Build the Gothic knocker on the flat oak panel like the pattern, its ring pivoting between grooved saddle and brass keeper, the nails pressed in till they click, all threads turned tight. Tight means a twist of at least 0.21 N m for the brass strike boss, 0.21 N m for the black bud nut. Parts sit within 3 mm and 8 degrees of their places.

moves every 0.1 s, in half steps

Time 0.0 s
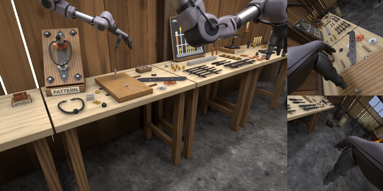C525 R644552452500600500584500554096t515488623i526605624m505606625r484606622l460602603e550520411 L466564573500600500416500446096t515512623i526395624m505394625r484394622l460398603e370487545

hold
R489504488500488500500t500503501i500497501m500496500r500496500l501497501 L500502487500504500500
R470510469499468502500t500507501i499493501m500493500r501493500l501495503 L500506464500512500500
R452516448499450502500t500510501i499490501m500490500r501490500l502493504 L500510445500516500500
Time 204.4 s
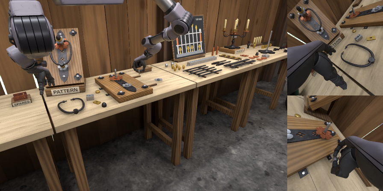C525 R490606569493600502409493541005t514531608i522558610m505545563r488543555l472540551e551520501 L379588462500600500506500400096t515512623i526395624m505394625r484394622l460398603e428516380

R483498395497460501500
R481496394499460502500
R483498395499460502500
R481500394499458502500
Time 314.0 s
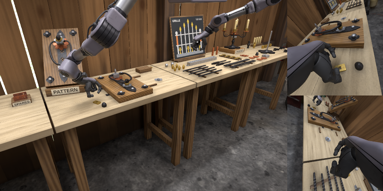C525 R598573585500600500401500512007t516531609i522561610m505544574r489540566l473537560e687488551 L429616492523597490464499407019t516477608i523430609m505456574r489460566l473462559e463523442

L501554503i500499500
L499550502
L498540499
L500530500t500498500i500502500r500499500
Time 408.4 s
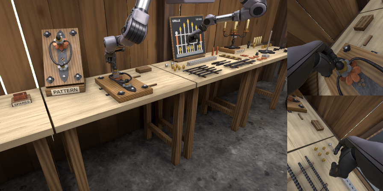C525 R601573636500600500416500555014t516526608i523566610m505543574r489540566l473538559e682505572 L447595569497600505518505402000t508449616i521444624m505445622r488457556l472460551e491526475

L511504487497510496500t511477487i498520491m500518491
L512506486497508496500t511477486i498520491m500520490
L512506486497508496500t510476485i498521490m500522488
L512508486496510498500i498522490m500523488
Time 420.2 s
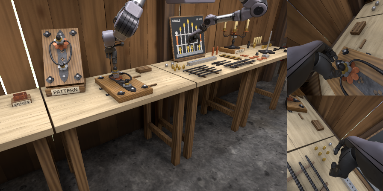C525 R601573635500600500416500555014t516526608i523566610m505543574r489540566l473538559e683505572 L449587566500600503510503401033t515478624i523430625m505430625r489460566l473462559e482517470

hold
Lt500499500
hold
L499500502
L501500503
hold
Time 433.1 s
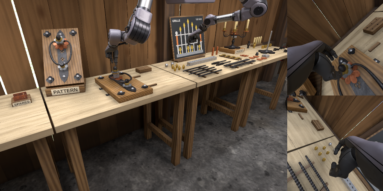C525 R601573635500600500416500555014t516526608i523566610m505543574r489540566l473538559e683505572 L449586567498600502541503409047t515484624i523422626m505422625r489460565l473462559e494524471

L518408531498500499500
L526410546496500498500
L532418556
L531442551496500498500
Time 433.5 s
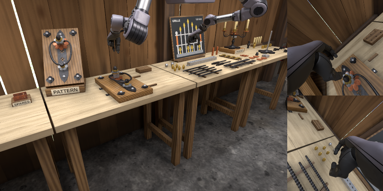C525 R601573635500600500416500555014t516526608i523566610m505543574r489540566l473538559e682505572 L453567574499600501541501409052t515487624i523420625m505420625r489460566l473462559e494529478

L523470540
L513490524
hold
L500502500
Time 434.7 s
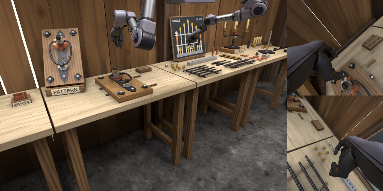C525 R601573635500600500416500555014t516526608i523566610m505543574r489540566l473538559e682505572 L458561582500600500541500409052t515487624i523420625m505420625r489460566l473462559e502538491

hold
hold
hold
hold
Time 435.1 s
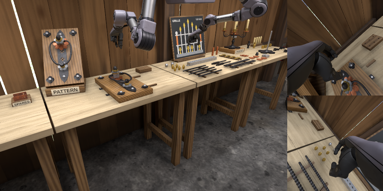C525 R601573635500600500416500555014t516526608i523566610m505543574r489540566l473538559e682505572 L458561582500600500541500409052t515487624i523420625m505420625r489460566l473462559e502538491

done
